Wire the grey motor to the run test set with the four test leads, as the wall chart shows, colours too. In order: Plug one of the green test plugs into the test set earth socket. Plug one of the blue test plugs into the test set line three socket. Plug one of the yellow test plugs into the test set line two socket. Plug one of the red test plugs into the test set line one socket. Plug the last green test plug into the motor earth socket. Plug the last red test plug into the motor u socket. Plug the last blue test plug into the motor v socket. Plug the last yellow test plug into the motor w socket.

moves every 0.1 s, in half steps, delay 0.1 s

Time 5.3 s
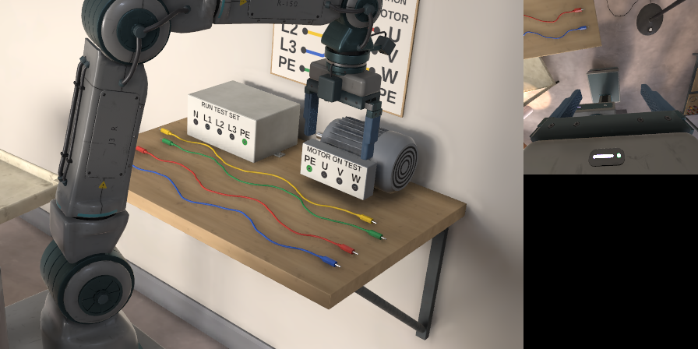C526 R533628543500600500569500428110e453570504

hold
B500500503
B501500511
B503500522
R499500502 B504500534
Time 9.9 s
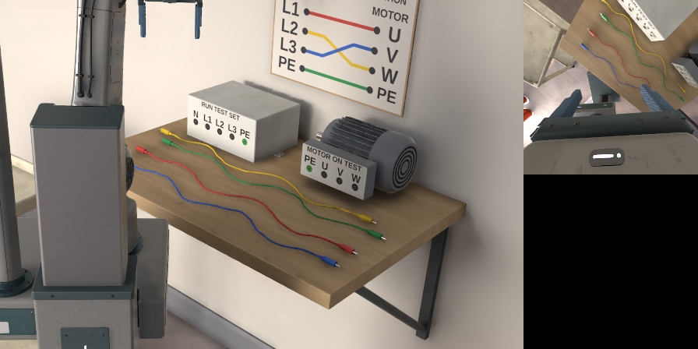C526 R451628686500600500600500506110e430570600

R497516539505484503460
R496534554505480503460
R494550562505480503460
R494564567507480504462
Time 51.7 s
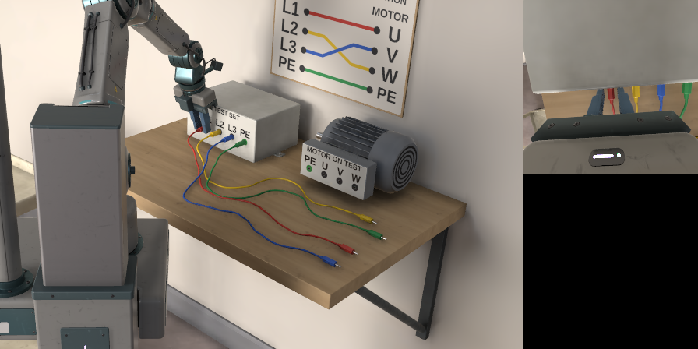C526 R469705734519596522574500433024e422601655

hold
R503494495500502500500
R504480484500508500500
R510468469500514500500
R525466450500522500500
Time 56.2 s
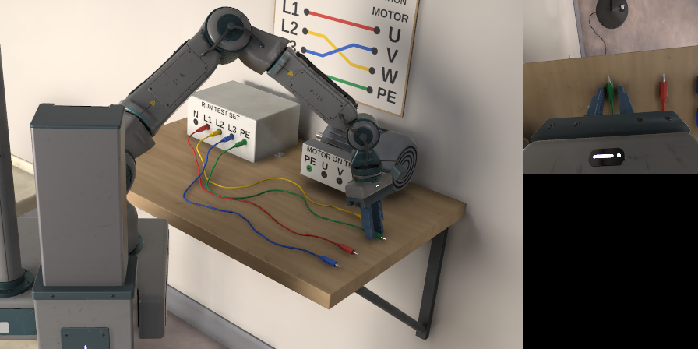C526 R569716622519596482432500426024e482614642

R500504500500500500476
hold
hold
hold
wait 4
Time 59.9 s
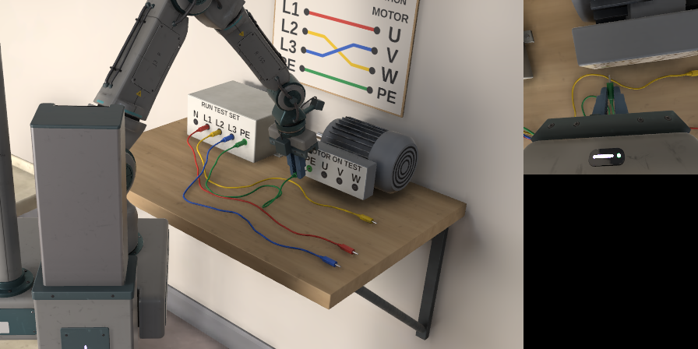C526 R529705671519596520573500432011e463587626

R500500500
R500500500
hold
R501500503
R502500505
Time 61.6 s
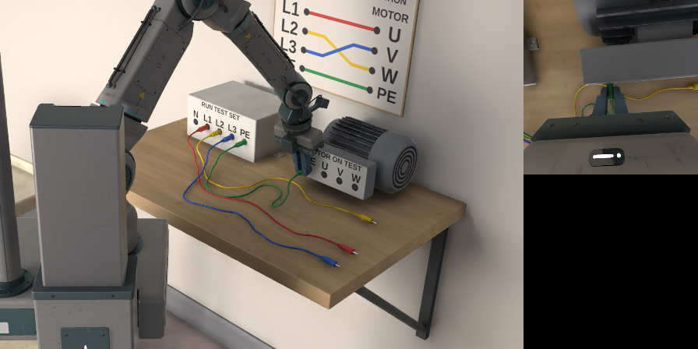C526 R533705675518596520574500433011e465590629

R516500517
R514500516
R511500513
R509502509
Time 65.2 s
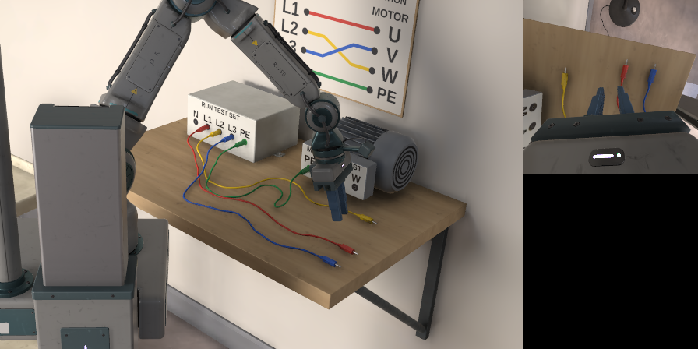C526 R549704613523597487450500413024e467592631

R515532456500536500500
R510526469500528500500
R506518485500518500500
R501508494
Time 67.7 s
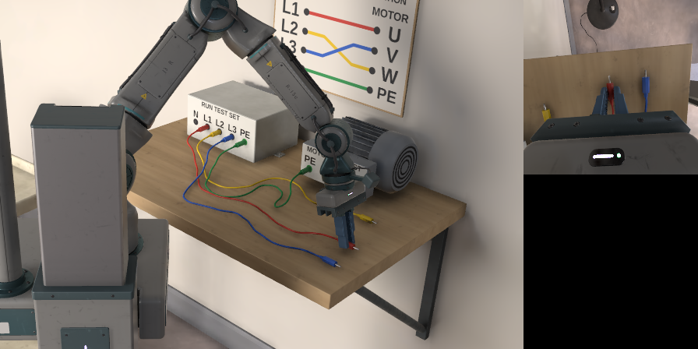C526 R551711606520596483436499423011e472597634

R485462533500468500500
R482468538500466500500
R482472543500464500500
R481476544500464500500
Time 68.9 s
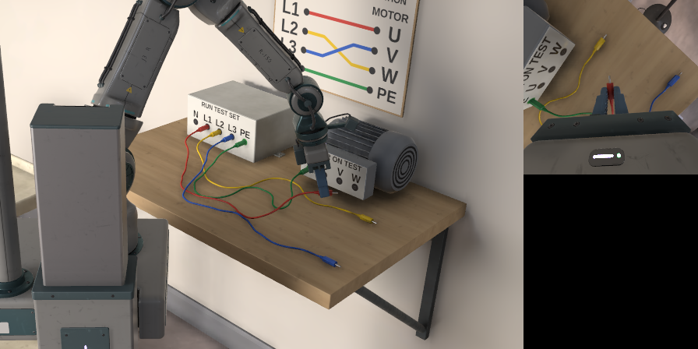C526 R540697636527596502510500400011e457583623

R485502553500462500500
R487504554500464500500
R488508552502464501500
R491512552502464501500
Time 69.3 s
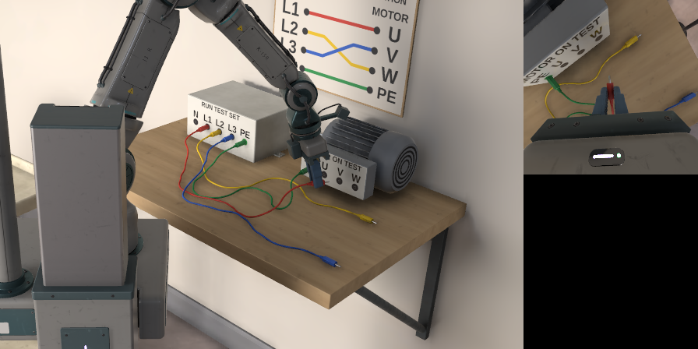C526 R537698648525596509536500407011e459583622

R495514552500464500500
R500518552501464498500
R504524548501464498500
R509524539500466500500
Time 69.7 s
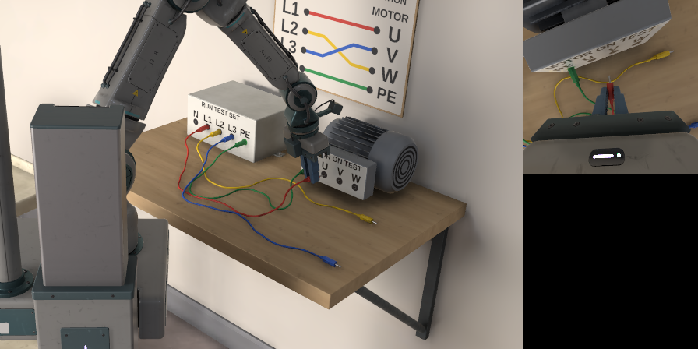C526 R537702660521596517563500422011e464586623

R510520528500472500500
R506514514500482500500
R502506505
R500500500500498500500
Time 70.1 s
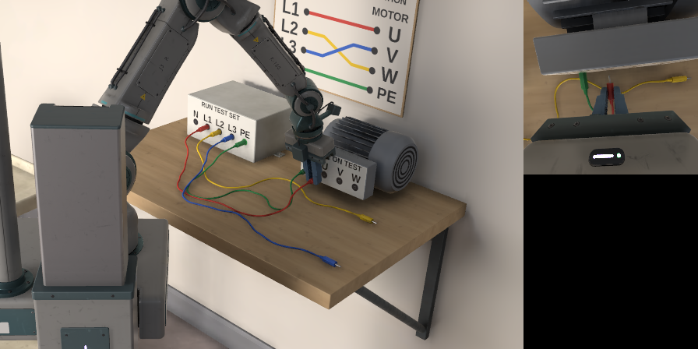C526 R538705664519596520574500432011e469589624

hold
R500500500
R501500503503500499500
R502498505
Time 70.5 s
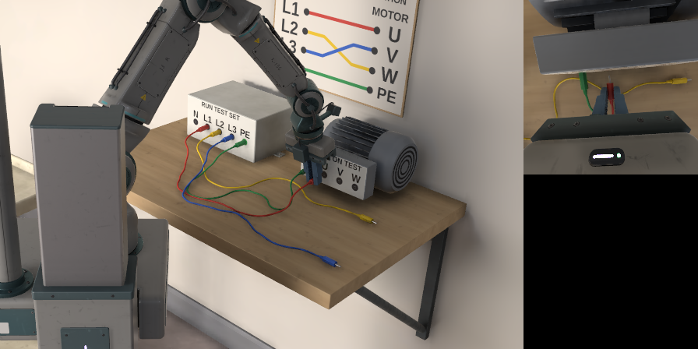C526 R538705664519596520574500433011e469589623

R503496506503498499500
R507498508
R509500509
R507500508
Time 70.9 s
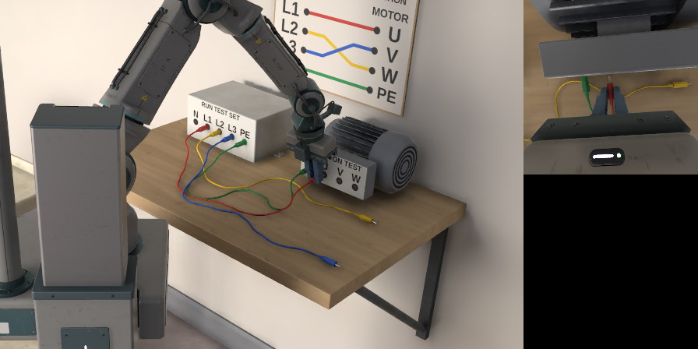C526 R540705666519596522575500433011e470589623

R507500508
R507500508
R508500511501500498500
R511500513
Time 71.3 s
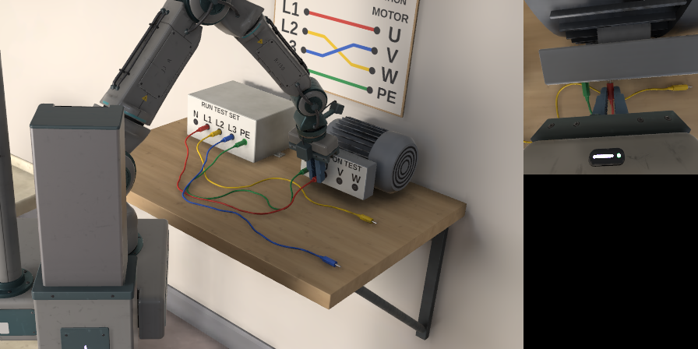C526 R541705667519596521574500433011e471590624

R510500512
R512500516
R514500516
R515500519
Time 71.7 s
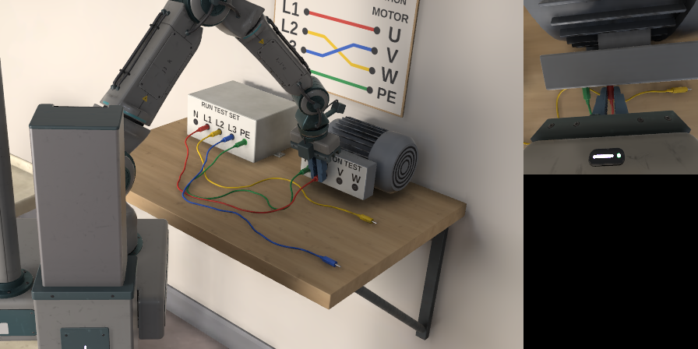C526 R542705668518596521574500433011e471591626

hold
R508500511
R506500510
R503500506
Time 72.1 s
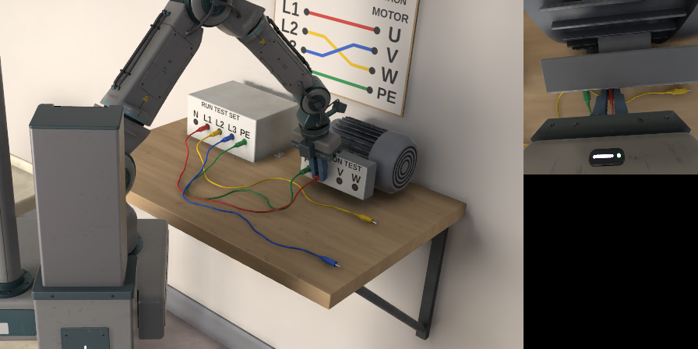C526 R542705668518596521574500433011e471591626

R501500503
R497500501
R496500498
hold
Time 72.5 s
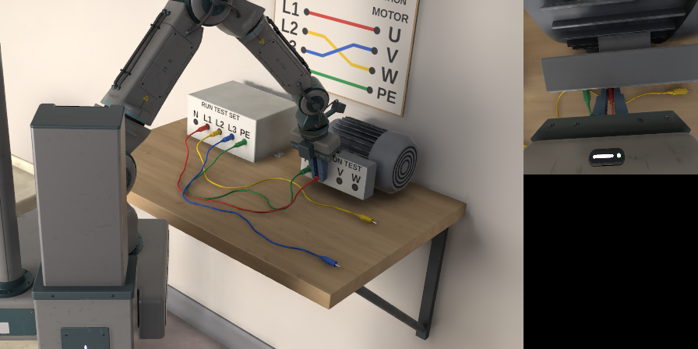C526 R542705668520596522574500433011e471591625

hold
R500500500500500500500
hold
hold
hold
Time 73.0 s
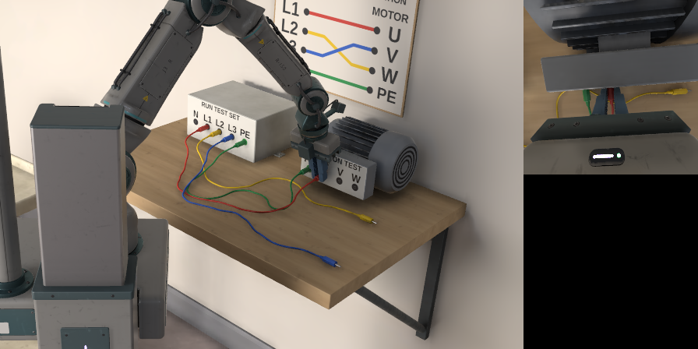C526 R542705668520596522574500433011e471591625

R498500499500500500513
hold
hold
hold
R499494497500502500500
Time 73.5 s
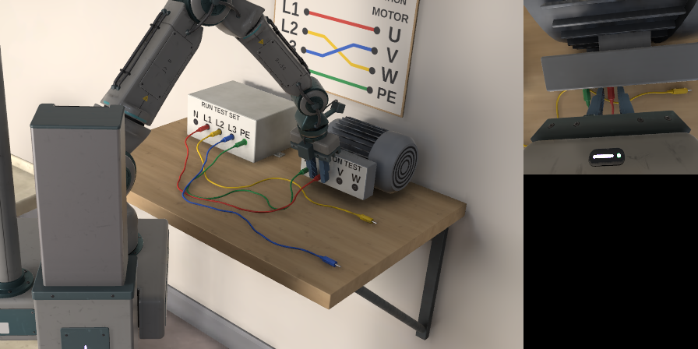C526 R542705668520596522574500433024e471591625

R493480487500508500500
R489468474500514500500
R489464458502522501500
R492468443501532503500
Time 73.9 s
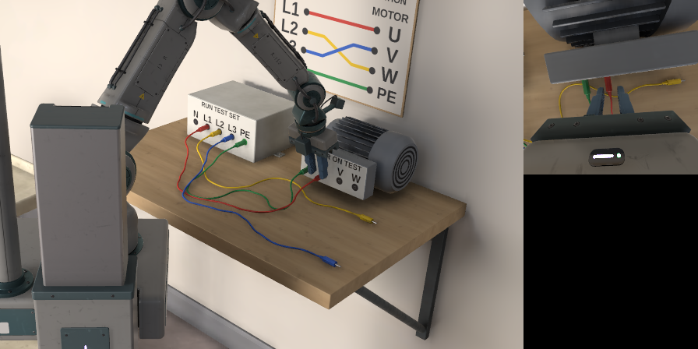C526 R540699663522596520567500426024e466586622

R494476438499536502500
R497484437499538502500
R499488434499538502500
R501492430499538502500
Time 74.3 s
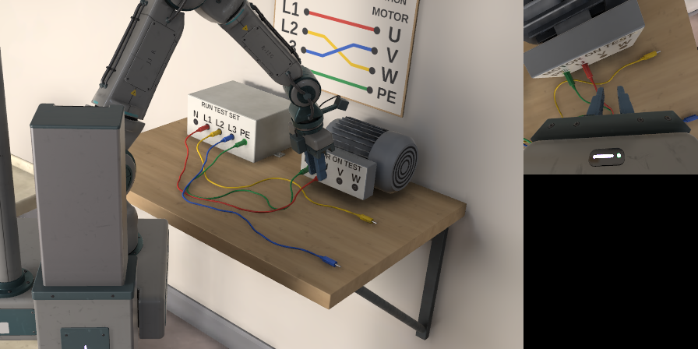C526 R539695647525596512540501408024e460582619

R501498430499540502500
R504500432499540502500
R504504432499538502500
R503506431499538502500
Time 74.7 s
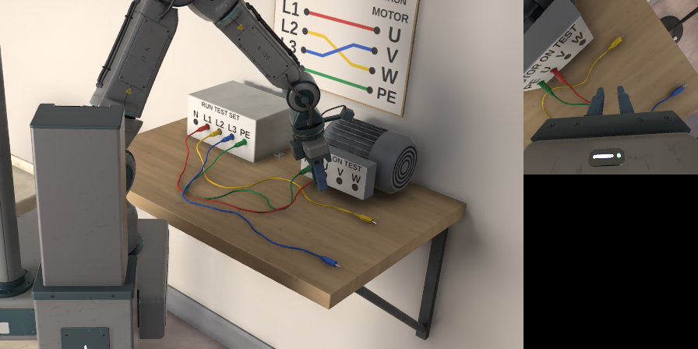C526 R539695634527596505515501401024e458581618

R504508432500538500500
R503512434500538500500
R504514432499540502500
R506514433499540502500
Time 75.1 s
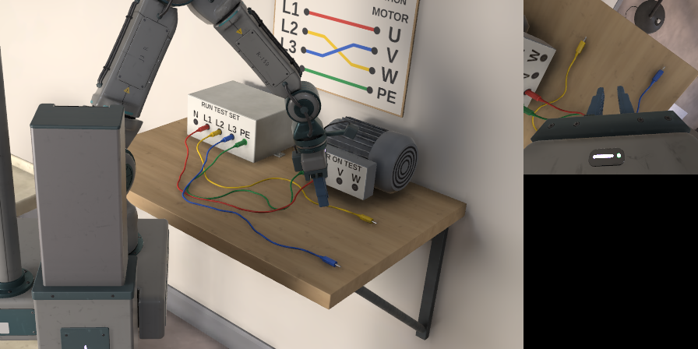C526 R540697619527596498486501401024e458581619

R505518435499538502500
R503522434499538502500
R504524437499538502500
R503526438499538502500
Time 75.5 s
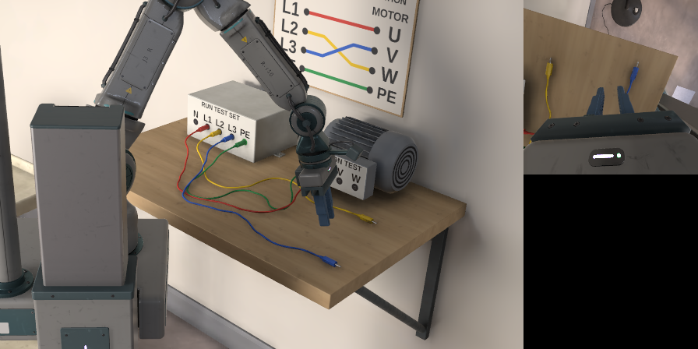C526 R541703603523597489455501411024e463584621

R504532441499538502500
R502534449498536499500
R501528464498530499500
R501520478500522500500
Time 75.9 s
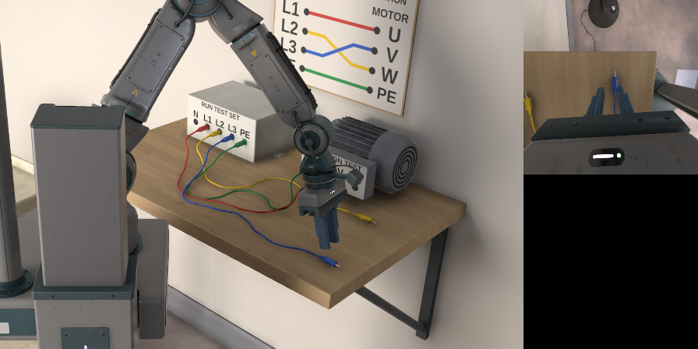C526 R541709594520597484436500423024e470589624

hold
R499502497
R499498502500500500500
hold
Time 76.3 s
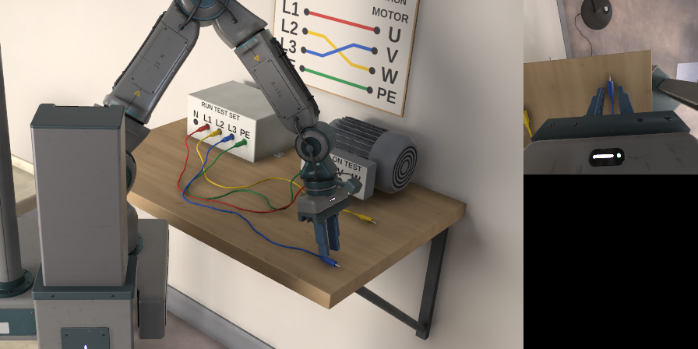C526 R541710593519597483432500427024e471590624

R500500500
R500504500
R501512498
R503520499498500499500
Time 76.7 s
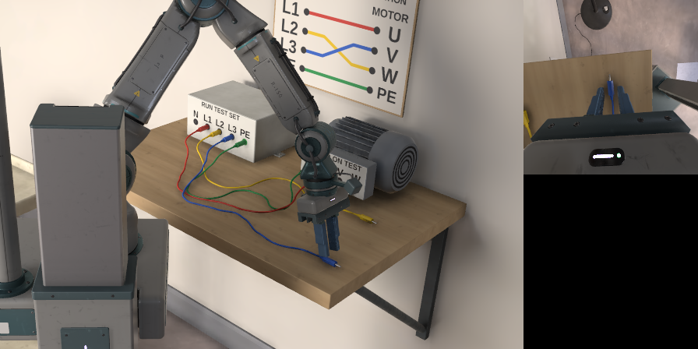C526 R541711592519597483432500427024e472591624

R503524499
R500522500
R501518498
R500512500
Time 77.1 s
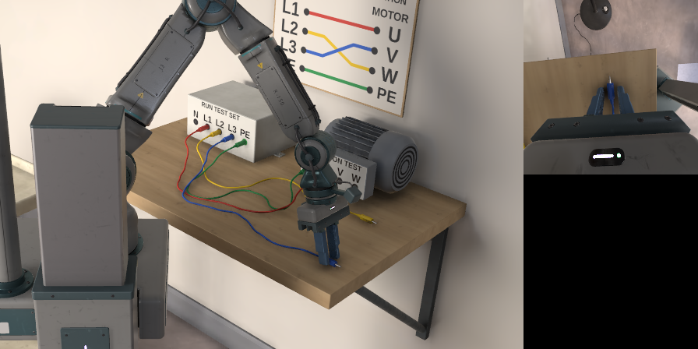C526 R542716592519597482432500427024e475593625

R500506500
hold
R500506500499500502476
hold
R498506499500500500500
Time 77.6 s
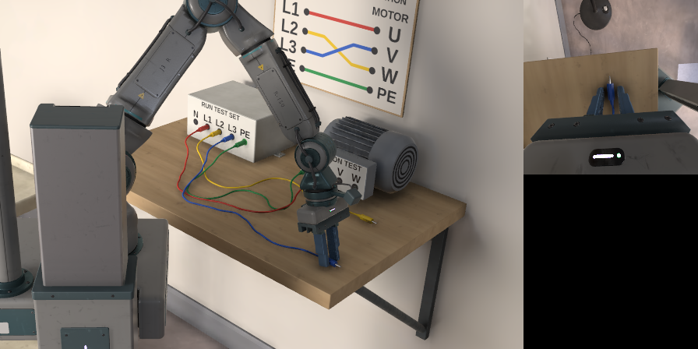C526 R542716593519597482432500427011e475594626

hold
R496500498
R497486501499498502500
R499468506500492500500
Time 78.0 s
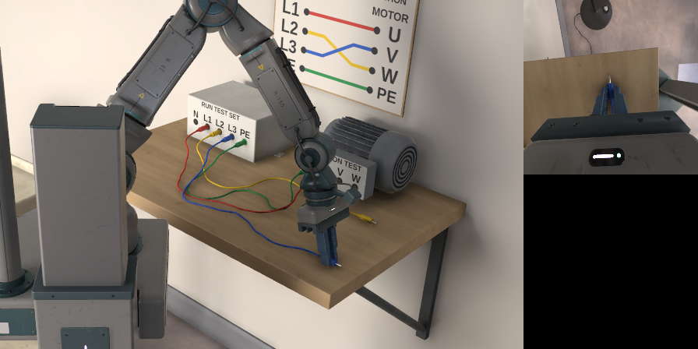C526 R541716593519597482432500426011e474593625

R500456518500482500500
R499454527500474500500
R498458538500468500500
R497466544500466500500
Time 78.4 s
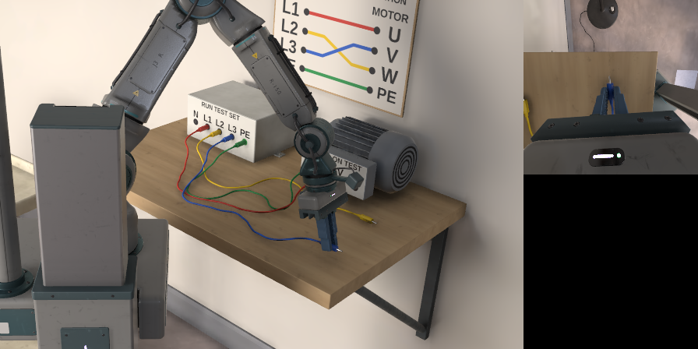C526 R541706597521597485444500417011e467587622

R497472548500464500500
R498476551500464500500
R499478554500464500500
R500482556501464498500
